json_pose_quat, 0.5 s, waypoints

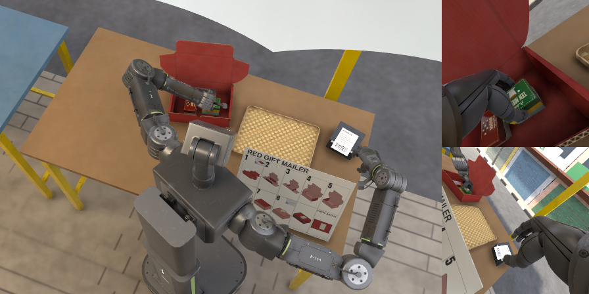R 522 -282 1152, 14 21 -97, 55 79 25, 37, tips 12 14 104, 18 64 106, 3 64 105, -11 63 102, -23 66 92. L 470 362 857, 4 -5 -100, -77 -64 0, 49, tips 12 -10 105, 17 -72 105, 4 -72 106, -10 -71 102, -23 -71 91. Base. Camera -316 -361 2533, 35 29 -89, 70 -71 4
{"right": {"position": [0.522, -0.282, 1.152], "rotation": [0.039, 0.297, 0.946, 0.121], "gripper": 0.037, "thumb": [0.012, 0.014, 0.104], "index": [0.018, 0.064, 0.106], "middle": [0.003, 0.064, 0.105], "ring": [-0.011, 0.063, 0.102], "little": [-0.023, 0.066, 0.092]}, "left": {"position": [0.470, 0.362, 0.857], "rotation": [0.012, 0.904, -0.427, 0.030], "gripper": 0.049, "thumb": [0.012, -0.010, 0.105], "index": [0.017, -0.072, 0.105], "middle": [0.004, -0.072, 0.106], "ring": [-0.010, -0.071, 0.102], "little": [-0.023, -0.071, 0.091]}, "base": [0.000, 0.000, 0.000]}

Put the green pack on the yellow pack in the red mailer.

{"right": {"rotation": [0.038, 0.297, 0.946, 0.121], "thumb": [0.013, 0.015, 0.104], "middle": [0.003, 0.065, 0.105]}, "left": {"position": [0.470, 0.362, 0.858], "gripper": 0.064, "thumb": [0.012, -0.001, 0.105], "index": [0.017, -0.078, 0.105], "middle": [0.004, -0.078, 0.106], "ring": [-0.010, -0.079, 0.102], "little": [-0.023, -0.078, 0.090]}}
